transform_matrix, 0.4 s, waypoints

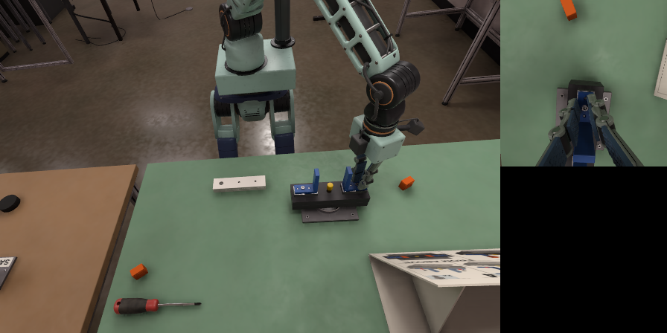R 497 290 104, 0 0 -100, 94 34 0, 15. Base. Camera 925 68 705, -63 -8 -77, 0 99 -10
matrix: -0.344 0.939 0.005 0.497 0.939 0.344 -0.001 0.290 -0.002 0.004 -1.000 0.104; gripper: 0.015
base: 0.000 0.000 0.000

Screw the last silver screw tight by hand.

matrix: -0.433 0.901 0.002 0.496 0.901 0.433 0.006 0.290 0.005 0.005 -1.000 0.101; gripper: 0.000
